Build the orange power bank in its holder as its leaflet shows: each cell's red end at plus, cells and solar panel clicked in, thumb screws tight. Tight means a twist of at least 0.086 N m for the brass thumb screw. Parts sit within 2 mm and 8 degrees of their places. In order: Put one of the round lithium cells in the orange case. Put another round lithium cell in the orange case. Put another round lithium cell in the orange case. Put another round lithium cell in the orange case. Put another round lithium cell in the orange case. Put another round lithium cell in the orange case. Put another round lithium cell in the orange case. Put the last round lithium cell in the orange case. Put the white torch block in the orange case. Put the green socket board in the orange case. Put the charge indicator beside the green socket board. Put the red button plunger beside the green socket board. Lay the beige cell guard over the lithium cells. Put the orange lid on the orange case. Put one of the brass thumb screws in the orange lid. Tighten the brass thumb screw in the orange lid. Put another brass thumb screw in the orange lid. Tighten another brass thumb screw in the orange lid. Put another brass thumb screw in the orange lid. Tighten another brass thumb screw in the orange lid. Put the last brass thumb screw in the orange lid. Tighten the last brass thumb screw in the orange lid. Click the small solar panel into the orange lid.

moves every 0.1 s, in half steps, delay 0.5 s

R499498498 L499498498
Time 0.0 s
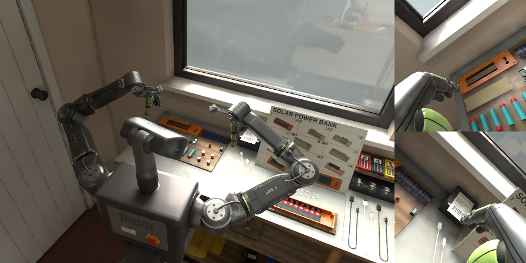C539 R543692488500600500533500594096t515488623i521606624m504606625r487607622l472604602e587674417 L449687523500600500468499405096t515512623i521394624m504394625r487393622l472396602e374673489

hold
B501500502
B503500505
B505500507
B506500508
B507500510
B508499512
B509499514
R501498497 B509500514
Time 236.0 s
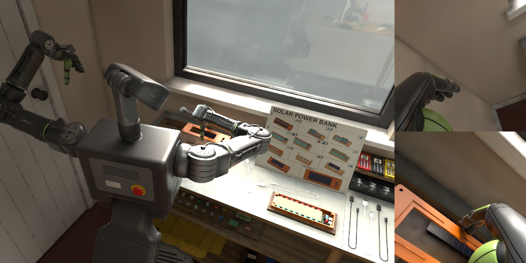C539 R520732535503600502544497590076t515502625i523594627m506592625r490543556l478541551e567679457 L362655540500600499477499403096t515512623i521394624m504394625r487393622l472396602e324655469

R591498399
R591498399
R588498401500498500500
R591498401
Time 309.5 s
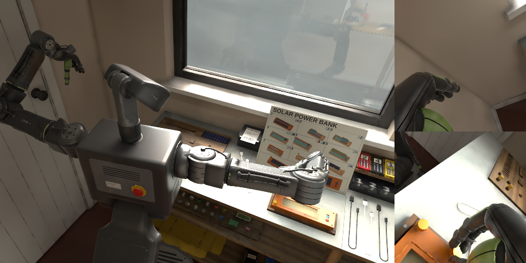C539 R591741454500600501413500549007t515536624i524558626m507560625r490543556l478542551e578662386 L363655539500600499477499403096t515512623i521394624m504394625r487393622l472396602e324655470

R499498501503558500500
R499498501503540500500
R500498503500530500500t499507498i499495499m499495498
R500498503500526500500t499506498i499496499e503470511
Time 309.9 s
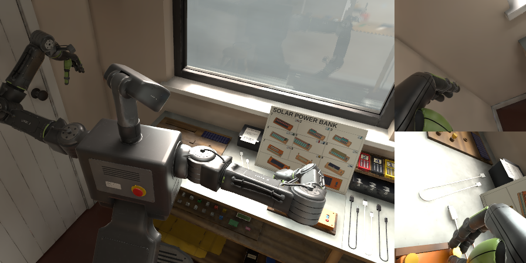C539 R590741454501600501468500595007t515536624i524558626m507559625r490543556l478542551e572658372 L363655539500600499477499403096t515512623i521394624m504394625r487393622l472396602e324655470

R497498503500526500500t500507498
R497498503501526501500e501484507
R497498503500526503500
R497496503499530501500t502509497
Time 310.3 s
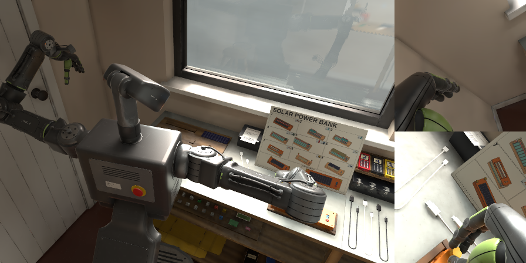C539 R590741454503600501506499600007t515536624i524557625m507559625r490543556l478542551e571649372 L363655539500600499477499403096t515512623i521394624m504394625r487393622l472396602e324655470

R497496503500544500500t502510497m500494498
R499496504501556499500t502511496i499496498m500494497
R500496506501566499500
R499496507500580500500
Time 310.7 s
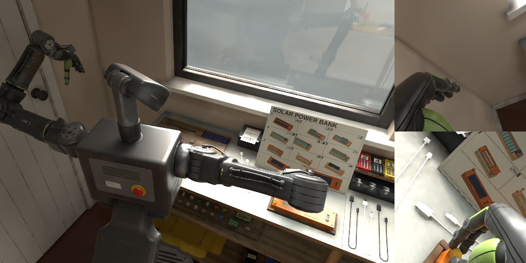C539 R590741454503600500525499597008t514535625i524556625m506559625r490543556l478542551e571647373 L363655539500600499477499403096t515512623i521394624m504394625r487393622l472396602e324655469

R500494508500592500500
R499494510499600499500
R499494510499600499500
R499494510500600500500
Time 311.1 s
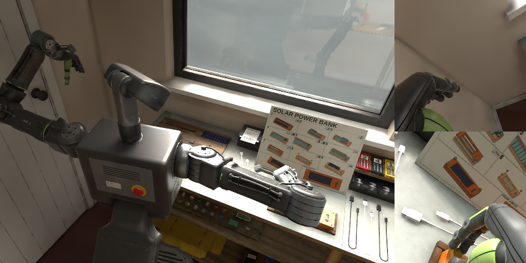C539 R590741454503600500557498582007t514535624i524556625m506559625r490543556l478542551e569657368 L363655539500600499477499403096t515512623i521394624m504394625r487393622l472396602e324655469

R500496508499600501500t504512497i499498500
R499496510499602501500
R500496511500602500500
R503496508500600500500
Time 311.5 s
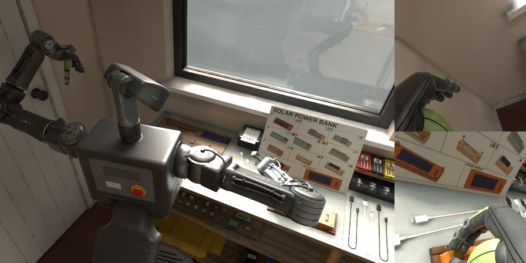C539 R590741455503600498596498526007t513535624i524555625m506559625r490543556l478542551e577662383 L363655539500600499477499403096t515512623i521394624m504394625r487393622l472396602e324655469

R501496504499594501500t502507497i500498499e508496566
R499496504499558501500t500505498i500497499
R497496503499522501500i500498499
Rt499502499
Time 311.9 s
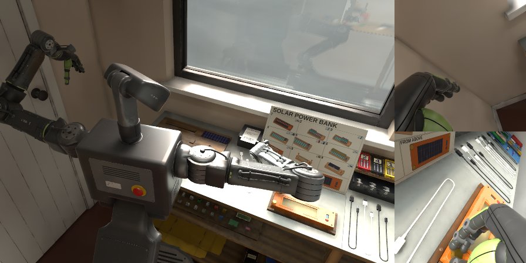C539 R590740456502600498588497453007t514537624i523556625m506562626r490543556l478542551e582664403 L363655539500600499477499403096t515512623i521394624m504394625r487393622l472396602e324655469

Rm499487494
R496498501t499502500m499490496
R494500497500500500500t500501500m500497499
R493502490499502499500t500499500i500501500m500501500
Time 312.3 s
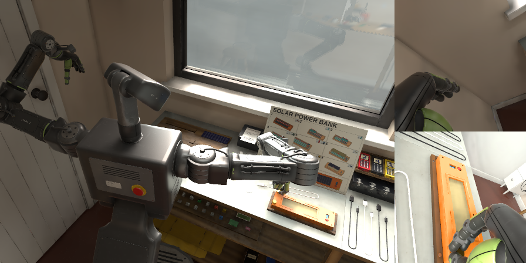C539 R591740456502600497552497415003t516541623i523553624m507564627r490543556l478542551e583663412 L363655540500600499477499403096t515512623i521394624m504394625r487393622l472396602e324655469

R493502490497500500500t500497500i500504500m500504500
R494502492499490501500t499496500i500506501m500505500
R497502492499450501500i500505501
R497502492499410501500m500499500
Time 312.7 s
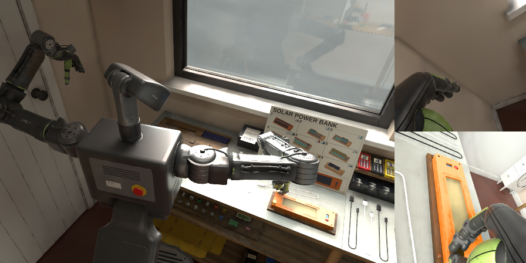C539 R591740456502600497551496414003t516540623i523552624m506564626r490543556l478542551e583663412 L363655539500600499477499403096t515512623i521394624m504394625r487393622l472396602e324655469

R496500493499392501500t500499500i500501500m500498500
R496500493499386501500
R499500493499386501500
R501498493500386500500t499501499e453492379
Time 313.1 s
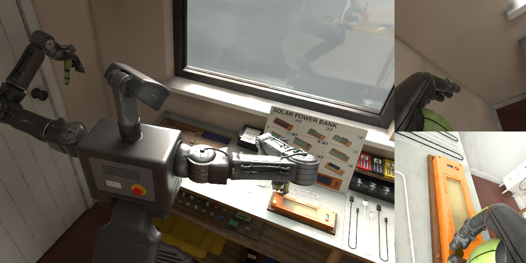C539 R590740455503600497564496423012t516536623i523557624m506569627r490543556l478542551e583663409 L363655540500600499477499403096t515512623i521394624m504394625r487393622l472396602e324655469

R503498494500386500500
R501498493500388500500t498502499e447480406
R503498494500398500500t498502499
R503500497501410499500t498503499
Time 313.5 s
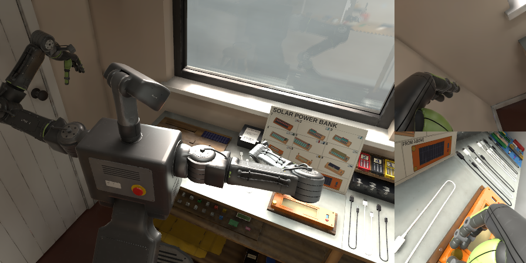C539 R590741455503600499600497495014t517534623i523558624m506567627r490543556l478542551e579663388 L363655540500600499477499403096t515512623i521394624m504394625r487393622l472396602e324655469

R504500499501424499500i500498499
R506498500501450499500
R504498501500470500500
R504498501501478501500t499503500e504480513
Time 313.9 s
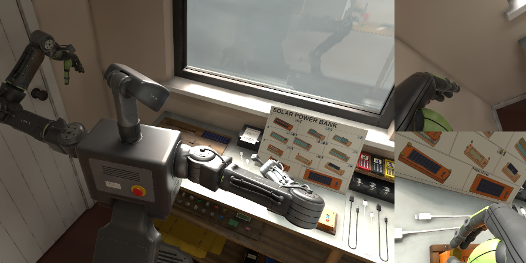C539 R590741454502600500572498569014t516534623i523559625m506567627r490543556l478542551e570658369 L363655539500600499477499403096t515512623i521394624m504394625r487393622l472396602e324655469

R503498500501480501500
R503498500500482500500e506476517
R501500501500480500500t500504499i499497499
R503500500499480499500
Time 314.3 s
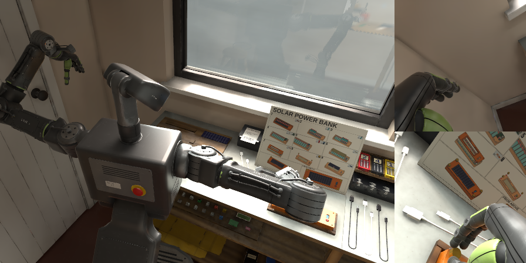C539 R590740454502600501539498592014t516534623i523559624m506567627r490543556l478542551e570649371 L363655539500600499477499403096t515512623i521394624m504394625r487393622l472396602e324655469

R504500501500482497500e503498506
R506498500501482499500e498518490
R506498500500480500500i500496499
R504498501500478500500
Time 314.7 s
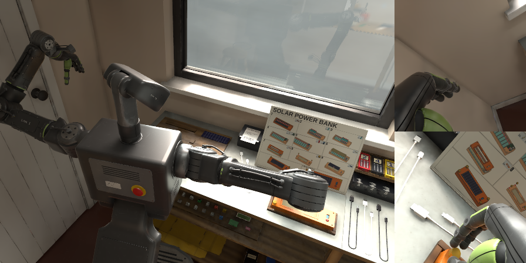C539 R591740454501600502524498597014t516534623i523559624m506567627r490543556l478542551e571644375 L363655539500600499477499403096t515512623i521394624m504394625r487393622l472396602e324655469

R504500501499466499500t499505498
R506500503499448499500t499505498
R504498504500438500500i499495499
R503498506500428500500
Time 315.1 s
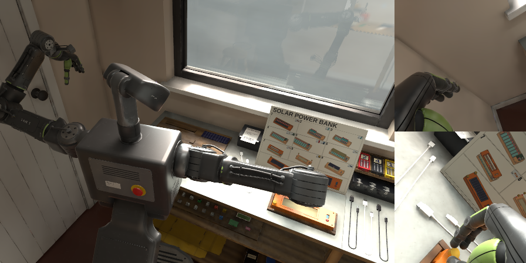C539 R591740454502600502510498599014t517534623i523560624m506567627r490543556l478542551e571646374 L362655539500600499477499403096t515512623i521394624m504394625r487393622l472396602e324655469

R501500504497410500500i498494498
R500502506497394500500
R500504506497386500500
R499504504497384500500i499494498
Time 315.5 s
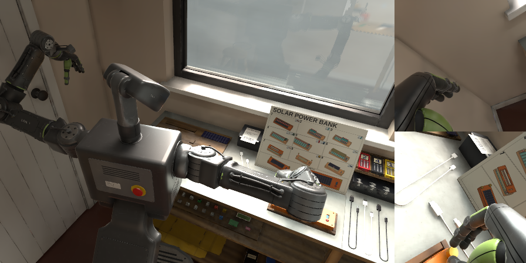C539 R591740454501600502476498597013t516535623i524560625m506567627r490543556l478542551e572656373 L362655539500600499477499403096t515512623i521394624m504394625r487393622l472396602e324655469

R499504501496384499500t500502500i499493498
R500504500496384499500t501501500i499493497
R501504499496384499500
R503502497494386497500t501499500i500492497
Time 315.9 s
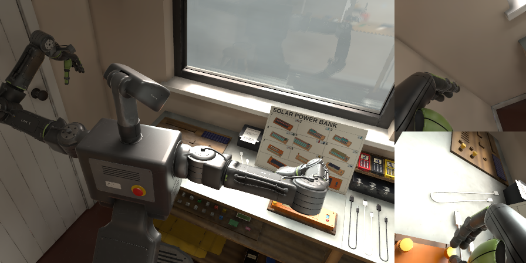C539 R591740456500600502417498555011t515537622i523559625m506567627r490543556l478542551e579661388 L363655539500600499477499403096t515512623i521394624m504394625r487393622l472396602e324655469

R504502496496386496500t500498501e502500555
R506500497497398497500i500490497
R510500498497442497500t500498501
Ri499487496
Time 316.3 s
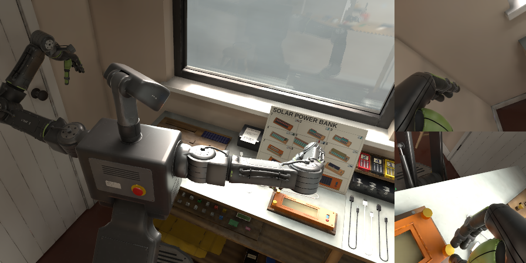C539 R590740457498600501404498473011t516538622i522560625m506567627r490543556l478542551e583665408 L362655540500600499477499403096t515512623i521394624m504394625r487393622l472396602e324655469

R510502501499496496500i498486495
Ri497485495
Ri497485495
R506500506
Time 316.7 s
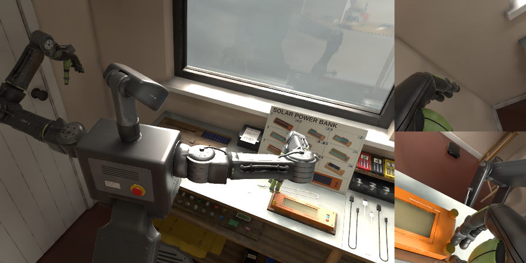C539 R589740456498600498441498419014t516536623i524563625m506567627r490543556l478542551e583665416 L362655540500600499477499403096t515512623i521394624m504394625r487393622l472396602e324655469

Ri497485495
R506500506i497485494
Rt499496501i498493498m500492499r500497510l501497508
R506500500500502500500i500499500
